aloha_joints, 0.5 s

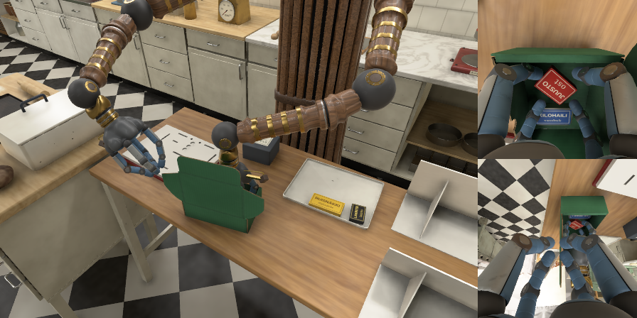R joints 51 76 -97 69 118 -71 -129, 777 -280 216, -4 62 -79, -74 52 44, 20, tips 0 -20 179, 20 0 179, 0 19 179, -20 0 179. L joints 10 63 -97 72 64 -79 -64, 678 -66 39, 0 5 -100, 65 76 4, 77, tips 0 49 180, 48 0 179, 0 -47 179, -48 0 179. Torso joints 518. Base. Camera 1333 276 863, -69 -33 -65, -41 91 -3
[0.178, 1.104, -1.688, 1.260, 1.125, -1.373, -1.114, 0.39, 0.000, 0.049, 0.180, 0.048, 0.000, 0.179, 0.000, -0.047, 0.179, -0.048, 0.000, 0.179, 0.884, 1.327, -1.691, 1.197, 2.056, -1.233, -2.254, 0.10, 0.000, -0.020, 0.179, 0.020, 0.000, 0.179, 0.000, 0.019, 0.179, -0.020, 0.000, 0.179, 0.518, 0.000, 0.000, 0.000]

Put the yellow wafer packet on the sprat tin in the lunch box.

[0.299, 1.176, -1.689, 1.489, 1.165, -1.471, -1.041, 0.51, 0.000, 0.060, 0.179, 0.060, 0.000, 0.179, 0.000, -0.060, 0.179, -0.060, 0.000, 0.179, 0.884, 1.328, -1.691, 1.199, 2.055, -1.232, -2.252, 0.10, 0.000, -0.020, 0.179, 0.020, 0.000, 0.179, 0.000, 0.019, 0.179, -0.020, 0.000, 0.179, 0.517, 0.000, 0.000, 0.000]
